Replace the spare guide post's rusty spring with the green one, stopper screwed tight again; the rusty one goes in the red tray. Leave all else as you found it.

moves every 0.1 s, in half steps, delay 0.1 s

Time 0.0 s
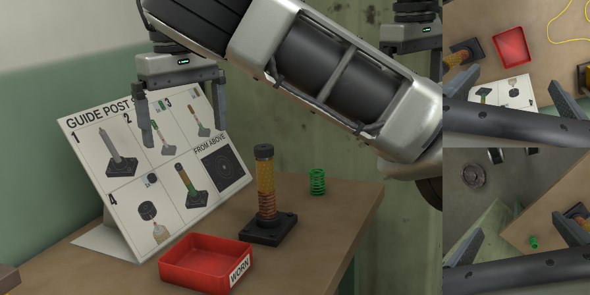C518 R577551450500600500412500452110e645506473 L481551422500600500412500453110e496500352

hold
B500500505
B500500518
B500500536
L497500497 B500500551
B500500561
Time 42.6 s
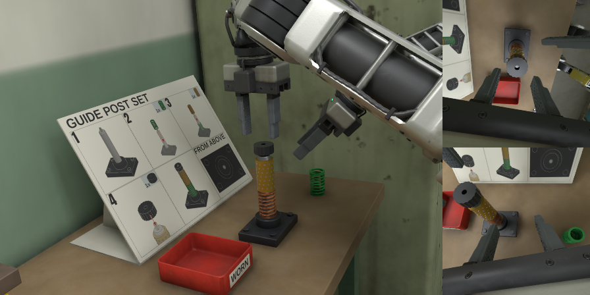C518 R530576469432571519527500596058e630527493 L512564456500600500577500436049e517507383

L502540505e500508506
L500522500e496506498
Le498502499
L500500500
hold
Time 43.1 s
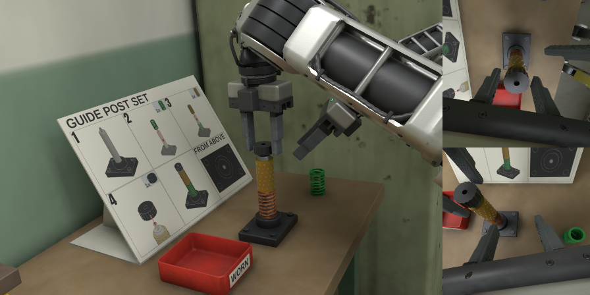C518 R530576468432571519527500596058e630527493 L513571457500600500576500435049e517510386

L500500500500500500460
L498500499500500500460
L498500499500500500460
hold
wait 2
L498500499500496500500
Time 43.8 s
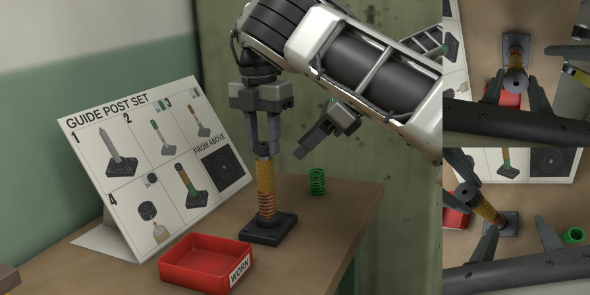C518 R530576468432571519527500596058e630527493 L513571457500600500576499435036e517510386

L498500499500484500500
L498498499500470500500
L499496502500464500500
L499494502500466500500
L499494502500478500500
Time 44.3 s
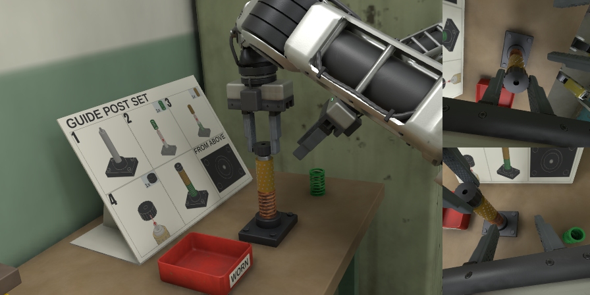C518 R530576468432571519527500596058e630527493 L513571457500600500589499454036e517509386

hold
hold
L500494500502484501500
L500498500500470500500
L501500498500464500500
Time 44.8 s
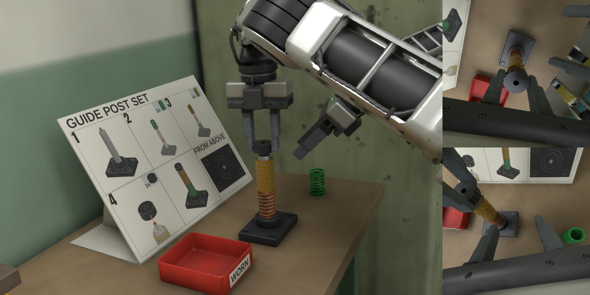C518 R530576468432571519527500596058e630527493 L513570457500600500593500464036e517509385

L503500499500466500500e510490502
L500498500500478500500
hold
hold
hold
L503480499
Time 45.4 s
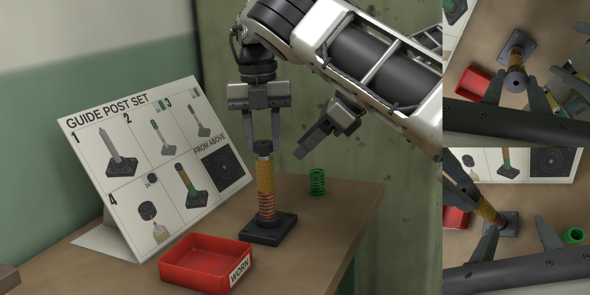C518 R530576468432571519527500596058e630527493 L513571457500600500599500484036e519508386

L499458497
L490440487
R499500497 L482436471
R488498487 L467440448
R478494474 L454448427e476464432
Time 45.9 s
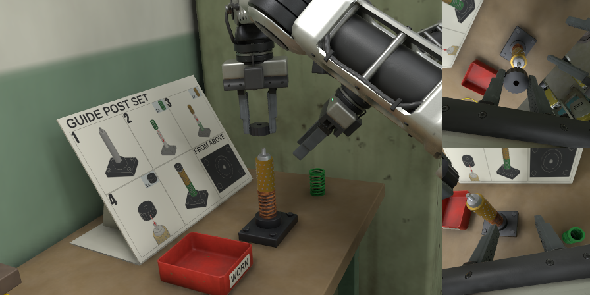C518 R530576468432571519527500596058e630527493 L511559454500600500599500483036e519504382

R464490457 L448450416e475466425
R454490449 L448450416e477474424
R449502455 L447452418e480480427
R449516472 L447452418498502499500e483484430
R453528489 L450452421e487488436
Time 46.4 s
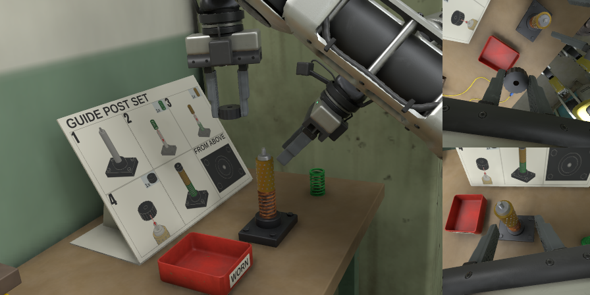C518 R520575458432571519527500596058e615525489 L497546433500600501599500483036e512496362

R461534501 L453456425e491492442
R471530508 L463466442499500502500
R478522506 L475476462
R488512504 L489488480
L496496494
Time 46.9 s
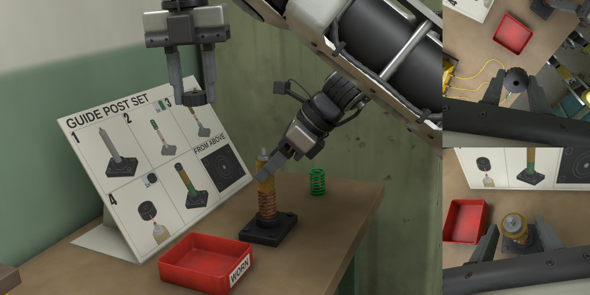C518 R510583458432571519528500596058e606530486 L486535415500600500598500483036e509494348

hold
hold
R500500500500500500460
R500500500500500500460
R500500500500500500460
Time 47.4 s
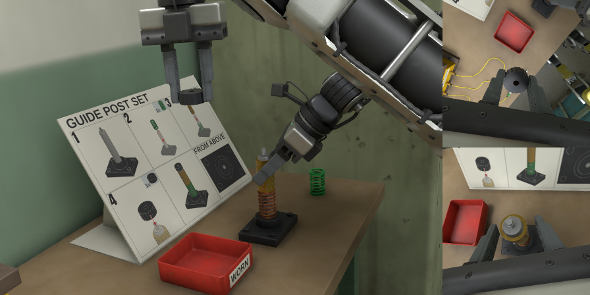C518 R510583458432571519527500596034e606530486 L486535415500600500598500483036e509494348

R500500500500500500490
R500496500500500500490
R501480498500500500490
R501458498
R500432500
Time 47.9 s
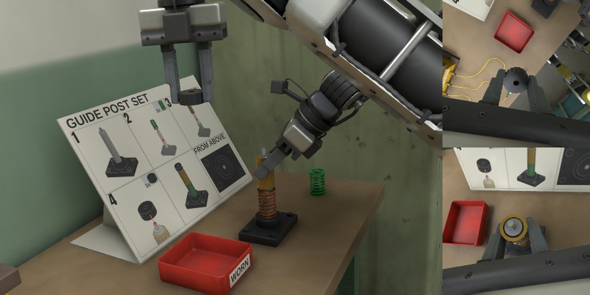C518 R510580458432571519527500596032e606529486 L486535415500600500598500483036e509494348

R499414502e510452491
R498410510
R496426524
R491482548500498500500
R485538563
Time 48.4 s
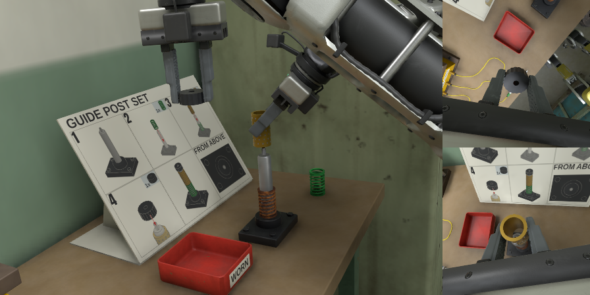C518 R509562463432571519527500596032e610521486 L486535415500600500598500483036e509494348

R484566571499498502500
R484568571501496503500
R486568570e506538511
R487568568500498500500
R488570560500498500500
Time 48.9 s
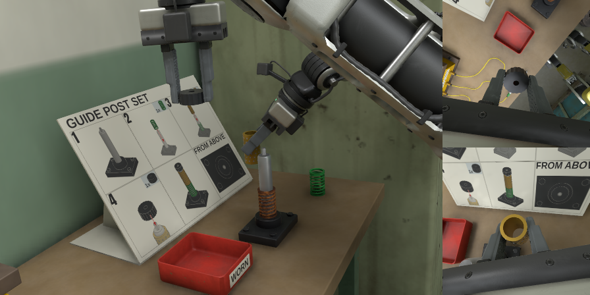C518 R505578480431571517524500597032e612530489 L486535415500600500598500483036e509494348

R490572550500498500500
R494570530
R497568512
R499556502
R500542500e494516498
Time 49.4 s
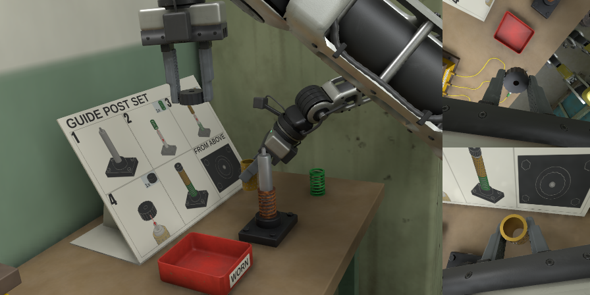C518 R503598490431571516523500597032e611541490 L486535415500600500598500483036e510494348

R501520498
hold
hold
hold
R500510500
R497520501
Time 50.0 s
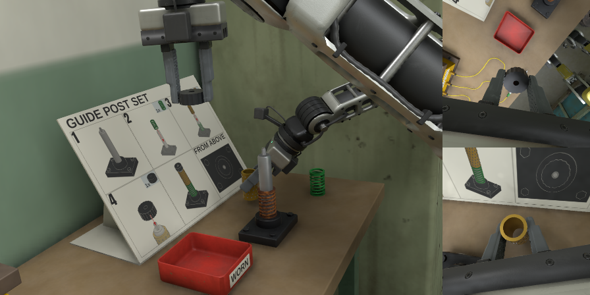C518 R503601489431571516523500597032e610543489 L486535415500600500598500483036e510494348

R498522499
R500516500
hold
hold
hold
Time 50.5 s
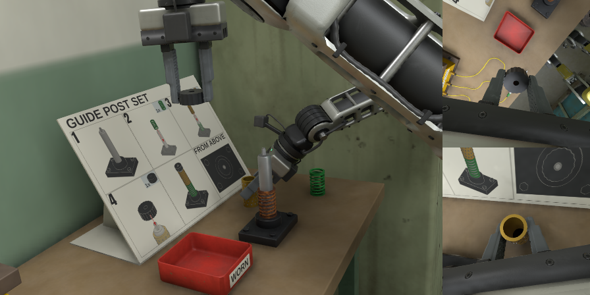C518 R503606490431571516523500597032e609546489 L486535415500600500598500483036e510494348

R500500500500500500526
hold
hold
hold
R508494497
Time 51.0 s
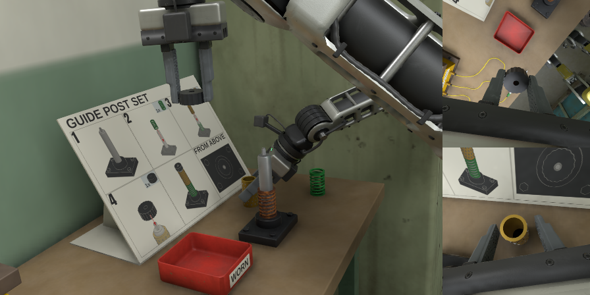C518 R503606490431571516523500597058e609546489 L486535415500600500598500483036e510494348

R519480495
R536462491
R553448487
R567446480
R574456468e565470516
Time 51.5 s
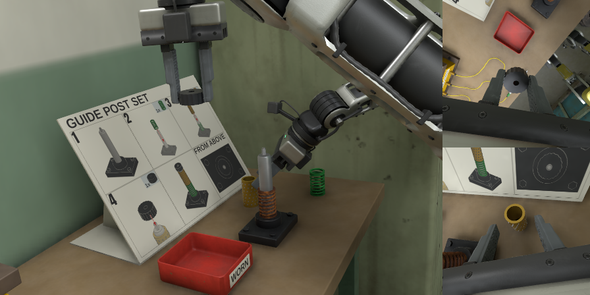C518 R514595486431571516523500597058e620541493 L486535415500600500598500483036e509494348

R577468456500502500500e560478512
R575478444e553486509
R556480432500504500500
R524482419
R491484412499504497500
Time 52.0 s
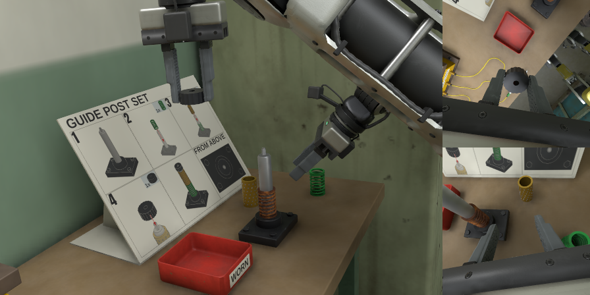C518 R529589472431570518525500597058e631537495 L486535415500600500598500483036e509494348

R466486415e416488479
R452498433500502500500e418496477
R446518463e433510479
R449534488
R454542503
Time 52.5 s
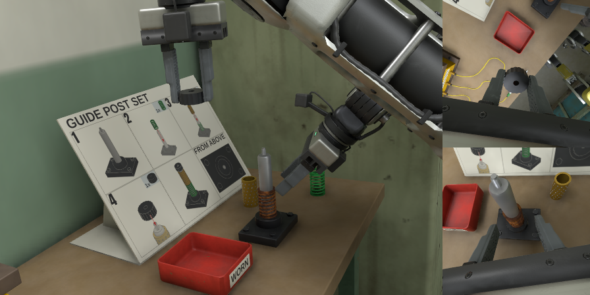C518 R517591456432571520527500596058e610538489 L486535415500600500598500482036e510494348

R462538508500500500500
R470532509
R480522507
R490510503
hold
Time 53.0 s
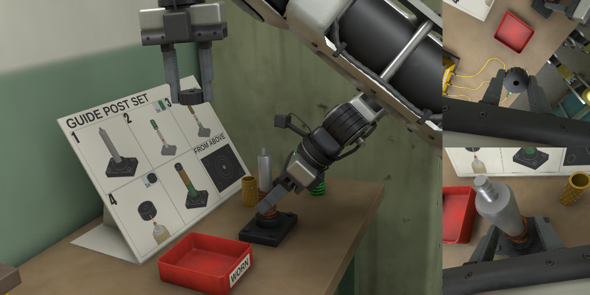C518 R510598458432571520527500596058e605543487 L486535415500600500598500483036e509494348

hold
R502500501500500500460
R500500500500500500460
R500500500500500500460
R500500500500500500490
R500496500500500500490
